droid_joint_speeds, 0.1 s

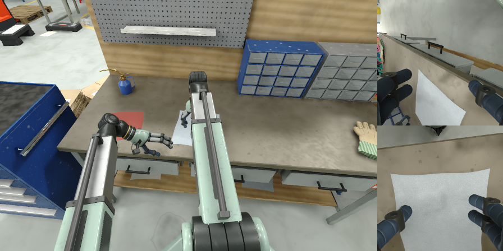R joints 35 99 97 0 -99 -76, 469 -462 921, 0 1 -100, 75 66 1, 75, tips 0 -47 145, 12 46 146, -12 46 146. L joints -29 87 192 49 -97 -99, 462 -272 900, -50 -58 -64, 41 49 -77, 76, tips 0 47 145, 12 -46 147, -12 -46 147. Torso joints 578. Camera 22 -52 1549, 53 -44 -72, -64 -77 0

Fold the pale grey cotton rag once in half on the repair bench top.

[0.04, -0.23, 0.113, 0.00, 0.23, -0.04, 0.40, 0.000, 0.000, 0.000, 0.000, 0.000, 0.000, 0.000, 0.000, 0.000, 0.00, 0.00, 0.002, 0.00, 0.00, 0.00, 0.39, 0.000, 0.000, 0.000, 0.000, 0.000, 0.000, 0.000, 0.000, 0.000, 0.000]
